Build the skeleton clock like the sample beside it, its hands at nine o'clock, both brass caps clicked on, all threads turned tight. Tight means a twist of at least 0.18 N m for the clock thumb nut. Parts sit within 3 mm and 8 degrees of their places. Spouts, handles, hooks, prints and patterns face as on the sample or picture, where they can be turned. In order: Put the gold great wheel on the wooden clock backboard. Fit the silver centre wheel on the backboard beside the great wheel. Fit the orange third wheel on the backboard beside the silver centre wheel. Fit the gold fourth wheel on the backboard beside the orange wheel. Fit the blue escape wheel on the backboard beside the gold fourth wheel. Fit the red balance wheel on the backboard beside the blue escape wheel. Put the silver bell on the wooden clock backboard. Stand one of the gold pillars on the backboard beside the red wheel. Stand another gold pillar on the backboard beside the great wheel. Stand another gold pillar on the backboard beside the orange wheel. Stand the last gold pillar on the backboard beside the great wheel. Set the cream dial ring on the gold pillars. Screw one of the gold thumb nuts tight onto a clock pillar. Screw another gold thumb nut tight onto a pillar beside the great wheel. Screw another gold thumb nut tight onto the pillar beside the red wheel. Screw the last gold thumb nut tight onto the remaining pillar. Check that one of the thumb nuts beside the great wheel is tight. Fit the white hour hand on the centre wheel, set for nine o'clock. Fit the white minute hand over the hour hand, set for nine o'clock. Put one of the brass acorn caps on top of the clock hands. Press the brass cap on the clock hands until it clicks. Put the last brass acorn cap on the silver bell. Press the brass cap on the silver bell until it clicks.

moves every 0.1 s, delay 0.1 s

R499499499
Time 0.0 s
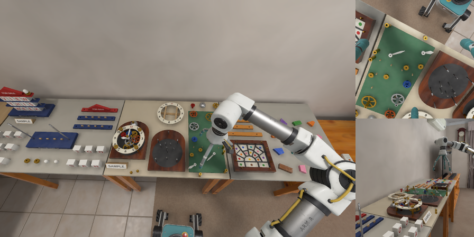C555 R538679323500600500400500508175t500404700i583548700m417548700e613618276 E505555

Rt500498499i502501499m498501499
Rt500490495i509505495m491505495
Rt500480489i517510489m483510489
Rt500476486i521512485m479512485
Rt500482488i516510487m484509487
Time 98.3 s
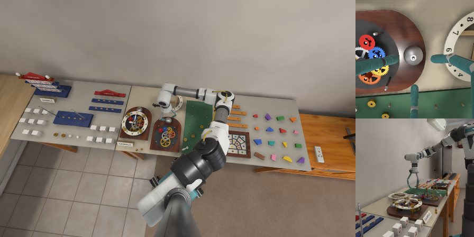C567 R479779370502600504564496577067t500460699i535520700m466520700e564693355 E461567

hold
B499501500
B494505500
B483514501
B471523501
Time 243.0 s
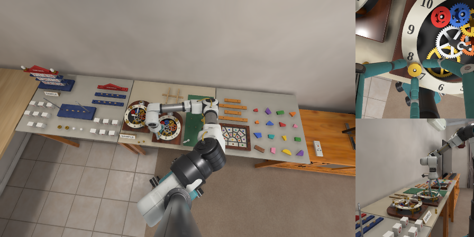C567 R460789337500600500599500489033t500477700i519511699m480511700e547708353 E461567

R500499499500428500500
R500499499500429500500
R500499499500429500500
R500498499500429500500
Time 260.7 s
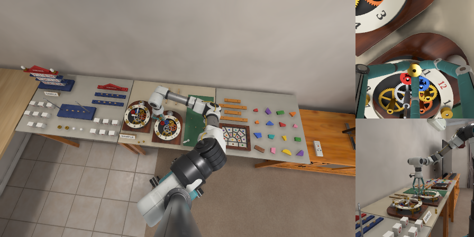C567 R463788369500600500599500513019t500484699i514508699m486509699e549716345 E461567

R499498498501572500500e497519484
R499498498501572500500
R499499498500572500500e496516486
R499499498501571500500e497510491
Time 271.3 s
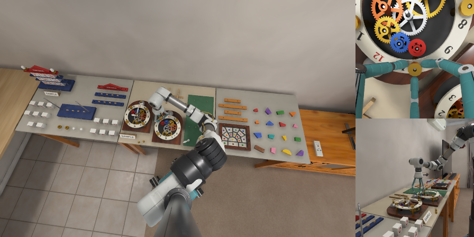C567 R464788369501600501401501485029t500479699i517510700m482510699e545729335 E461567

R500499498499430500500i502501500
R499498498499430500500t500499500m499501500
R499498499500430500500i502502500
R500498499500430500500i501501500
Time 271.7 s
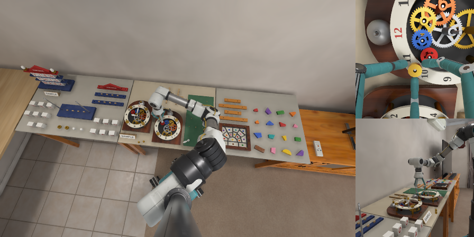C567 R463788369500600500448500415031t500478699i519510700m481511699e549719343 E461567

R500499499500430500500t500499500
R500499498499430500500
R500499498499430500500
R500498499500430500500
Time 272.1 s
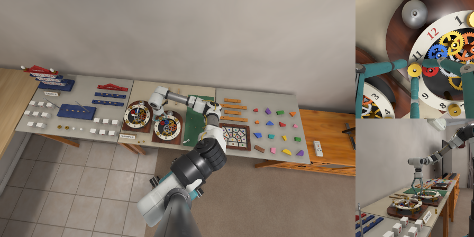C567 R463788369500600500532500405032t500477699i520511700m481511699e550713348 E461567

R500498499500430500500
R500499498500429500500
R500499499500429500500e502489506
R500499499500430500500
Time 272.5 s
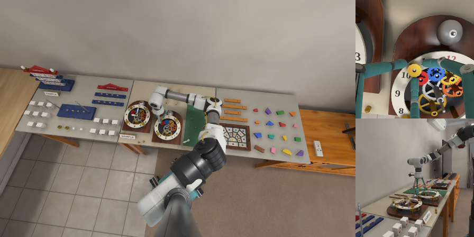C567 R464789369500600500597500474032t500477699i520511700m481511699e551706353 E461567

R500499498499430500500
R500498499500430500500
R500499498500430500500
R499498499500430500500
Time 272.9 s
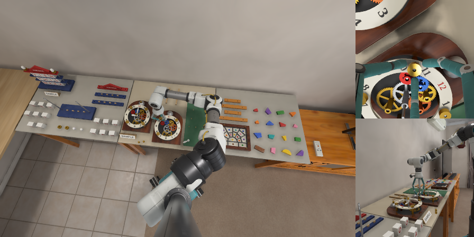C567 R464789369500600500588500548032t500477699i520511700m481511699e550703354 E461567

R500499498500429500500
R500499499500429500500
R500499499500430500500
R500498499500430499500
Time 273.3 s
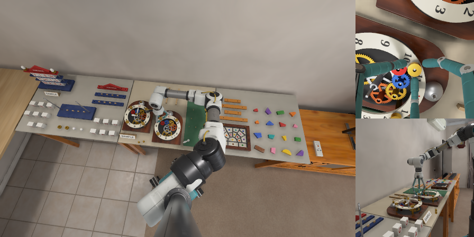C567 R464789369500600501519499598032t500477699i520511700m481511699e550699357 E461567

R500498499500431499500
R500499499500447500500
R500499498499471500500
hold
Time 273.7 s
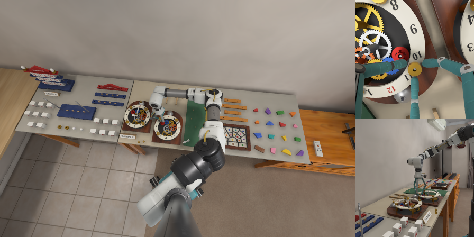C567 R464789369500600500444500583032t500477699i520511700m481511699e550695359 E461567

R499498499500498500500
hold
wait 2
R500499498500501500500t500503500i496498500m503498500
R500499498500503500500t500504500i495497500
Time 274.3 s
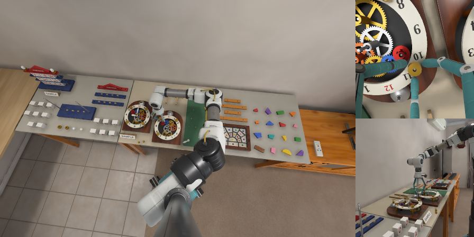C567 R463789369500600500443500582031t500478699i519511700m481511699e550695359 E461567

R500499498500504500500m504498500
R500499499500506500500t500504501i495497500m504498501
R500499499500509500500t500504501i499500500
R500499498500516500500t500504500m499500500
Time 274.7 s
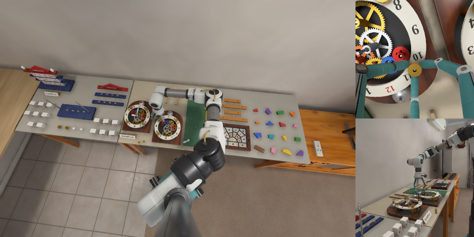C567 R463789369500600500449500586023t500482700i515508700m485509700e550695359 E461567

R500499498500534500500t500503498i494497498m505497498
R499499498500553500500t500508496i487493495m511493495
R499499499501566500500t500511496i481490493m516491494
R499498499501570500500t500512496
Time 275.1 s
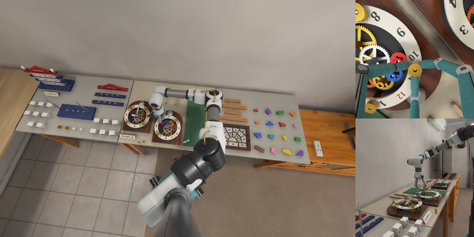C567 R463789369500600500492500600020t500484699i515508700m486508699e550697358 E461567

R499498499500571500500e502513493
R500498499500571500500
R500498499500571500500m516493495
R500498499501571500500t500512496i482490493m517493494
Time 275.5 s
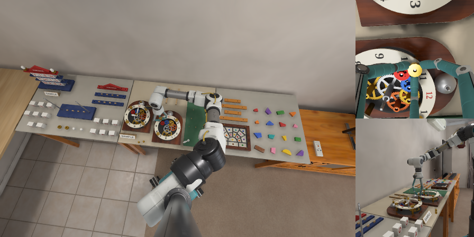C567 R463789369500600500572500570020t500484699i514508699m486507699e550701356 E461567

R500498499501572500500
R500498499501572500500
R500498499500571500500i481490493
R500498499500571500500
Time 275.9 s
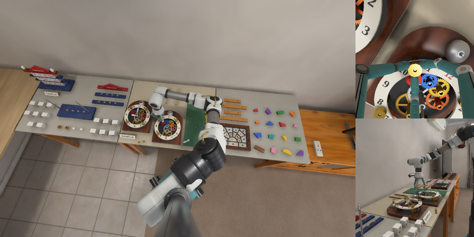C567 R463789369500600500599500488019t500484699i515507699m486508699e551705353 E461567

R500498499500571500500e500516489
R500498498500571500500
R500498498501571500500
R500498498501571500500
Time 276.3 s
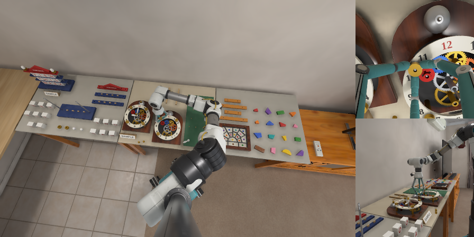C567 R463789369500600500554500416019t500484699i515507700m486508699e550710350 E461567

R500498498500571500500
R501498498500571500500
R500498498500571500500
R500498498500571499500
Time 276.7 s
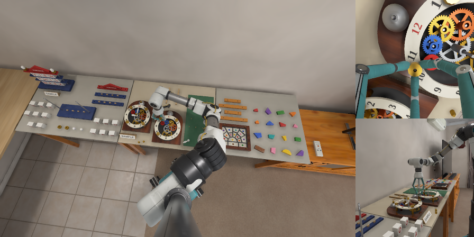C567 R463789369500600500459500409019t500484699i515507700m486508699e550717344 E461567

R500498498500571500500i480490492e494520483
R500498498500571500500
R500498498501571500500
R500498498501570500500
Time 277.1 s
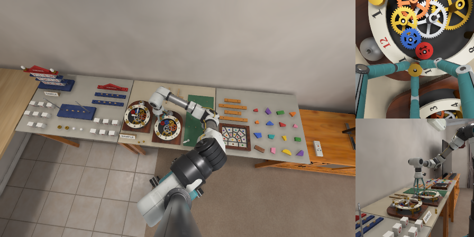C567 R463789369500600500403500474019t500484698i515507700m486508699e547725338 E461567

R499498498500562500500
R499498498500552500500e487521478
R497497498500545500500e471536458
R499498498501533500500e468536455
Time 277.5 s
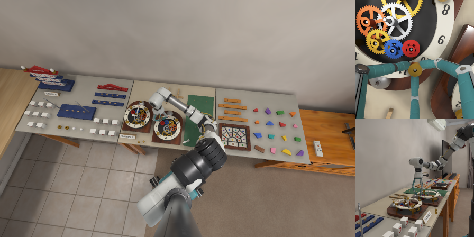C567 R463789369500600500407500536019t500484699i515507700m487508699e544730333 E461567

hold
R500498498501506499500
Ri480491492m518494494
hold
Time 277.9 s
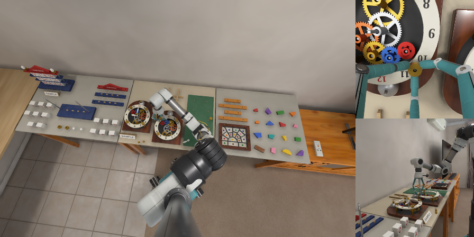C567 R464789369500600500417500556019t500484698i514508699m486508699e537739321 E461567

R499498498500500500500
hold
R499498498500499500500t500508498i487493495m512495496
R499498498500496500500t500502499i497498499m503499499
R499498498500491500500t500499500i501500500m499500500
R499498499500484500500t500499500i501501500m499501500
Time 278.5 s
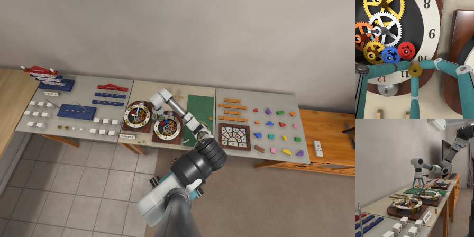C567 R463789369500600500416500554021t500483699i515508700m485508699e537739322 E461567

R499498499500473500500t500498500i502501500m499502500e515485520
R499498499500457500500t500498500i502501500m499502500e524473535
R500498499500442500500t500497500i503502500m498502500e530461545
R501499499500434500500t500497500
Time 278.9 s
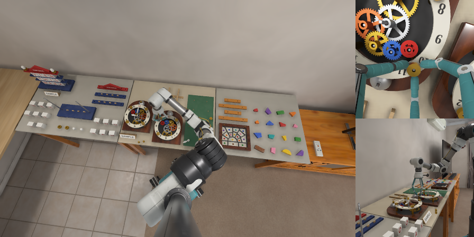C567 R463789369500600500404500526026t500480699i517509700m483510700e541734328 E461567

R502499499499432500500
R501499498499432500500t500499500i502501500m499501500
R500498498499431500500
R500499499500431500500
